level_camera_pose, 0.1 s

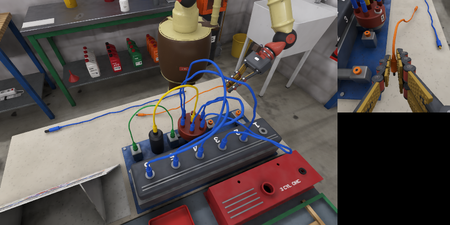R 259 527 594, -72 61 -33, -42 0 91, 12. Base. Camera 659, -2 76 65, 100 2 0
R565632399428561467458500591012 B500500500

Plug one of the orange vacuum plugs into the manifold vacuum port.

R571629391417540460457500590000
